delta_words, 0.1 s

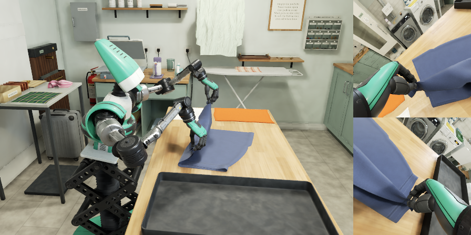R 84 624 1226, -22 97 4, 96 23 -18, 1, tips 16 41 125, 22 58 126, 5 57 125, -13 51 121, -28 53 109. L 195 534 1617, -4 100 1, -98 -4 19, 0, tips 14 -42 125, 20 -56 127, 5 -54 126, -13 -47 121, -28 -48 109. Base. Camera 879, 0 37 93, 100 0 0

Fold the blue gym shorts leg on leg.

R right 13 down 11 near 3 cw 1 tipleft 2 close 1t504534483i498482492m500490495r500500500l500500500 L right 24 down 25 near 5 tipaway 1 cw 1 tipleft 1t505465482i500523490m500511495r500500500l499500500 B500500500
